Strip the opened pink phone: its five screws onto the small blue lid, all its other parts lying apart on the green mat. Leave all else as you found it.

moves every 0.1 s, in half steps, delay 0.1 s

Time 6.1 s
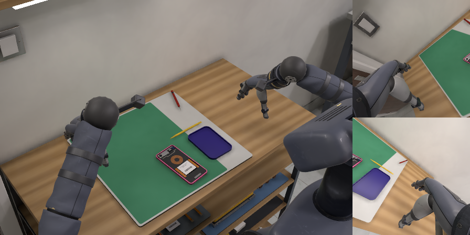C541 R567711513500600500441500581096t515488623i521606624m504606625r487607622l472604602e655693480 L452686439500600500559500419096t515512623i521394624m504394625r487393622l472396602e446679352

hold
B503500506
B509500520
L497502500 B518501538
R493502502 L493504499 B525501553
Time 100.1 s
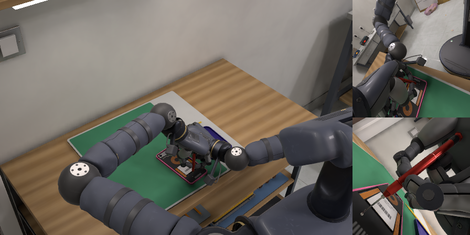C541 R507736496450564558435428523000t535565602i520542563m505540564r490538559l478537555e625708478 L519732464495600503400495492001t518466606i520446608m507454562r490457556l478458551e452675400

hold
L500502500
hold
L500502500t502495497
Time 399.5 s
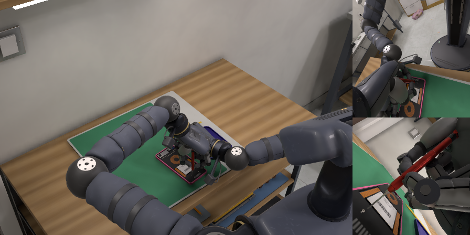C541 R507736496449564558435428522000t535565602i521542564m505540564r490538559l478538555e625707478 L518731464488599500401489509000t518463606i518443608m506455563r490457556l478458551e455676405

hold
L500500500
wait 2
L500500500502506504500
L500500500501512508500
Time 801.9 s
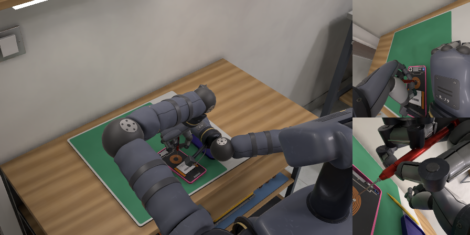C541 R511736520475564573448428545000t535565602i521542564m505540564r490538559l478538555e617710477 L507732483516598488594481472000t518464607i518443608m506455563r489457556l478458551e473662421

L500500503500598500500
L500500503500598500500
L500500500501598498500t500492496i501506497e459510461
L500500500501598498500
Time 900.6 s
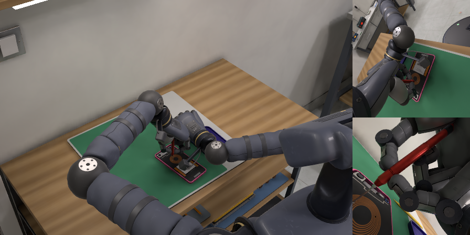C541 R507736516475564573448428545000t535565602i521542564m505540564r490538559l478538555e612711476 L502734481479598504404481480000t518464607i519443608m506455563r489457556l478458551e455677406

hold
L500502500500494500500
L500504500500490500500
L498504499500484500500
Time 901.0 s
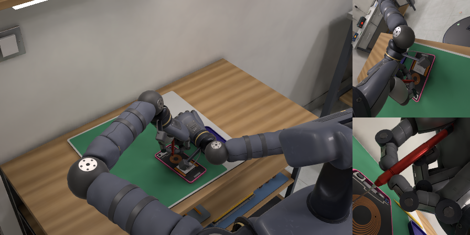C541 R507736516475564573448428545000t535565602i521542564m505540564r490538559l478538555e612711476 L502734481479598504405481477000t518464607i519443608m506455563r489457556l478458551e455677406

L497504500500480500500
L497506500500474500500
L497506500499470502500e495484491
L497504500499470502500
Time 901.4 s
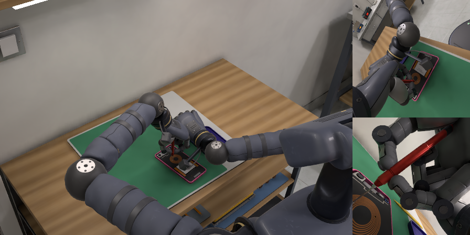C541 R507736516475564573448428545000t535565602i521542564m505540564r490538559l478538555e612711476 L502734481479598501408481465000t518464607i519443608m506455563r489457556l478458551e454676404

L497504500500470500500
L497504500500468500500
L498504499500468500500
L497504500500468500500
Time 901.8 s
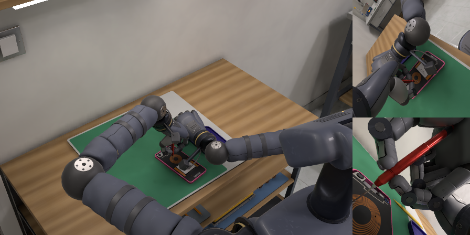C541 R507736516475564573448428545000t535565602i521542564m505540564r490538559l478538555e612711476 L502734480479598496419480445000t518464607i519443608m506455563r489457556l478458551e453673403

L497504500500468500500
L498504499500468500500
L498504499500468500500
L498504499500468500500
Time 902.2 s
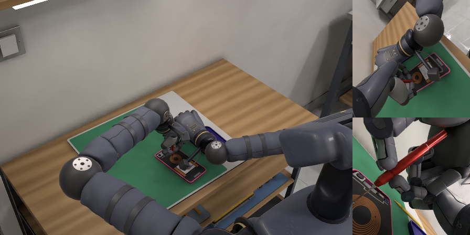C541 R507736516475564573448428545000t535565602i521542564m505540564r490538559l478538555e612711476 L502734480481598491434481427000t518464607i519443608m506455563r489457556l478458551e453672401

L498504499500468500500e501482498
L498504499500468500500
L498506499499470502500
L498504499499470502500
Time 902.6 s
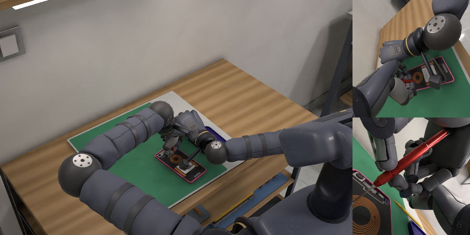C541 R507736516475564573448428545000t535565602i521542564m505540564r490538559l478538555e612711476 L502734480484598487453481414000t518464607i519443608m506455563r489457556l478458551e453668401

L498504499500468500500
L498506499500468500500
L498504499500468500500
L500504500499468502500
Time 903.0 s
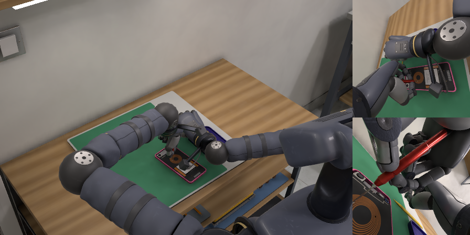C541 R507736516475564573448428545000t535565602i521542564m505540564r490538559l478538555e612711476 L502734480487598484474481405000t518464607i519443608m506455563r489457556l478458551e453667401

L500504500499470502500
L498504499500476500500
L498504499500482500500
Le503492503
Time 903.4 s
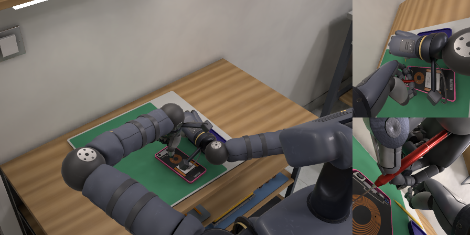C541 R507736516475564573448428545000t535565602i521542564m505540564r490538559l478538555e612711476 L502734479491598481495481402000t518464607i519443608m506455563r489457556l478458551e454666403

hold
hold
hold
hold
